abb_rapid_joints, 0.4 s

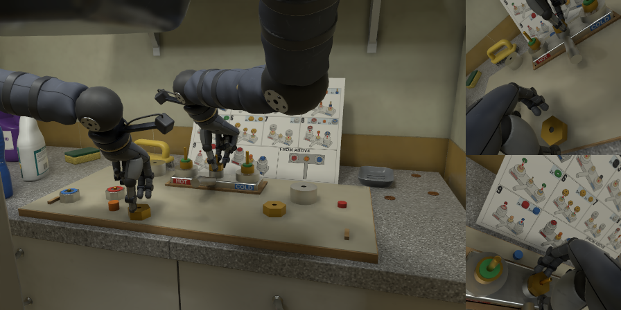R joints 41 0 -59 64 -1 -76 75, 605 1 73, 0 0 -100, 94 -33 0, 25, tips 3 25 122, 26 64 125, 7 66 126, -10 43 56, -22 42 51. L joints 40 36 -93 115 1 -85 99, 390 101 56, 0 0 -100, -99 -15 0, 54, tips 15 -12 124, 24 -81 125, 6 -81 125, -10 -40 66, -21 -39 59. Torso joints 906. Camera -262 -254 335, 94 23 -26, 23 -97 -1
T_ROB_R: MoveAbsJ [41.1,0.2,-59.3,63.9,-1.3,-76.4,74.6], vmax, fine, tool0;
T_ROB_R: g_MoveTo 24.5;
T_ROB_R: Set_thumb [2.8,25.4,122.4];
T_ROB_R: Set_index [25.6,64.2,124.8];
T_ROB_R: Set_middle [6.7,65.7,125.8];
T_ROB_R: Set_ring [-10.1,42.7,55.7];
T_ROB_R: Set_little [-21.8,41.8,50.8];
T_ROB_L: MoveAbsJ [39.6,35.6,-93.2,115.0,1.1,-84.7,99.1], vmax, fine, tool0;
T_ROB_L: g_MoveTo 53.9;
T_ROB_L: Set_thumb [14.9,-12.3,124.4];
T_ROB_L: Set_index [23.7,-81.4,125.2];
T_ROB_L: Set_middle [6.1,-81.0,125.1];
T_ROB_L: Set_ring [-10.1,-40.1,66.1];
T_ROB_L: Set_little [-21.3,-39.2,59.5];
Set_torso [906.5];

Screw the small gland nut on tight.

T_ROB_R: MoveAbsJ [41.2,0.2,-59.0,64.8,-0.8,-77.6,74.2], vmax, fine, tool0;
T_ROB_R: g_MoveTo 54.7;
T_ROB_R: Set_thumb [11.5,10.2,124.0];
T_ROB_R: Set_index [25.1,81.6,125.4];
T_ROB_R: Set_middle [6.6,84.2,124.9];
T_ROB_R: Set_ring [-10.1,40.6,60.3];
T_ROB_R: Set_little [-21.8,40.3,54.4];
T_ROB_L: g_MoveTo 54.0;
T_ROB_L: Set_thumb [15.0,-12.0,124.4];
T_ROB_L: Set_index [23.7,-81.3,124.5];
T_ROB_L: Set_middle [6.0,-81.1,125.1];
T_ROB_L: Set_ring [-10.5,-40.3,66.0];
T_ROB_L: Set_little [-21.0,-39.2,60.2];
